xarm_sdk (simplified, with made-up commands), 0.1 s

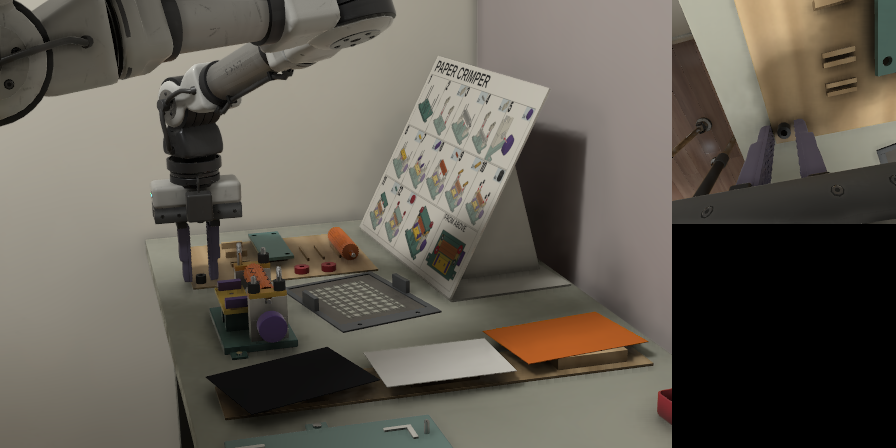R 403 450 743, -1 0 -100, 99 11 -1, 23. Base. Camera 429 -958 1191, 10 96 -27, 99 -12 -3
arm.set_servo_cartesian([403.2, 449.9, 743.2, -179.6, -0.1, 96.5])
arm.set_gripper_position(175)
base.move(0.0, 0.0, 0.0)

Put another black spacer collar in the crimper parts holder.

arm.set_servo_cartesian([403.2, 449.9, 767.2, -179.6, -0.1, 96.5])
base.move(0.1, 0.0, 0.0)
